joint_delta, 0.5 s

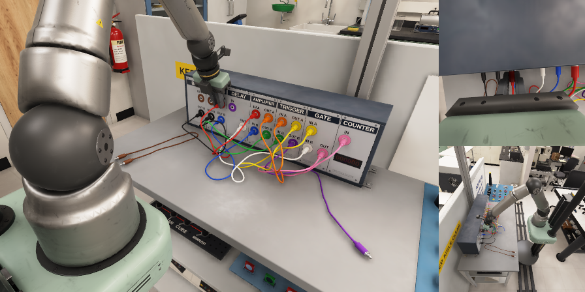R joints -35 34 -21 109 15 18 6, 591 154 959, 38 0 -92, 1 -100 0, 11. Torso joints 571. Base. Camera -78 -336 1306, 69 50 -53, 59 -81 1

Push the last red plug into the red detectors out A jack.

R496500497499498508503513 B500500500
